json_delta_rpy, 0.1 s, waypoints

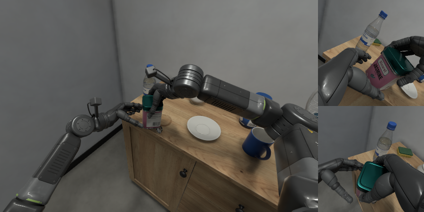R 542 -243 133, 16 39 -91, 93 -37 0, 74, tips 15 -1 125, 21 88 125, 4 88 125, -12 89 122, -28 85 110. L 557 -209 86, -35 -87 -34, -93 37 0, 96, tips 15 10 124, 21 -102 125, 4 -104 125, -12 -104 122, -28 -103 103. Camera 141 -45 500, 67 -40 -63, -47 -88 6

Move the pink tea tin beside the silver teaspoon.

{"right": {"position": {"x": -0.4, "y": -0.3, "z": 1.2}, "rotation": {"roll": 0.2, "pitch": 0.3, "yaw": -0.2}, "grip": 0.62, "thumb": {"thumb_x": -0.7, "thumb_y": 36.3, "thumb_z": 0.1}, "index": {"index_x": -0.2, "index_y": -25.9, "index_z": -2.0}, "middle": {"middle_x": 0.2, "middle_y": -14.1, "middle_z": -2.4}, "ring": {"ring_x": 0.0, "ring_y": -8.4, "ring_z": -0.4}, "little": {"little_x": 1.0, "little_y": -3.0, "little_z": 0.9}}, "left": {"position": {"x": -12.6, "y": -31.7, "z": 1.0}, "rotation": {"roll": 0.0, "pitch": -0.1, "yaw": -0.1}, "grip": 0.87, "thumb": {"thumb_x": 0.1, "thumb_y": -7.9, "thumb_z": 0.3}, "index": {"index_x": 0.0, "index_y": 7.2, "index_z": 0.2}, "middle": {"middle_x": 0.0, "middle_y": 6.7, "middle_z": 0.0}, "ring": {"ring_x": 0.0, "ring_y": 6.7, "ring_z": 0.0}, "little": {"little_x": 0.0, "little_y": 4.7, "little_z": 2.4}}}
